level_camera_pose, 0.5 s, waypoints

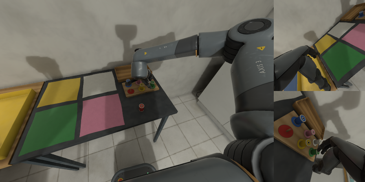R 81 459 480, 48 88 2, -7 1 100, 48, tips 17 15 123, 26 79 124, 6 79 125, -13 41 66. L -550 322 103, 0 100 0, 21 0 -98, 96, tips 17 13 122, 29 -106 123, 6 -107 125, -18 -107 121. Base. Head -12 48. Camera 553, 0 74 67, 100 0 0
R520615370548588502493501600048t500500500i500500500m500500500r500500500 L362581276500600500521500402096t500500500i500500500m500500500r500500500 B500500500 E500500

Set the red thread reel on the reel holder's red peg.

R507618338501600500485500599048t500499500m500501500r500500499
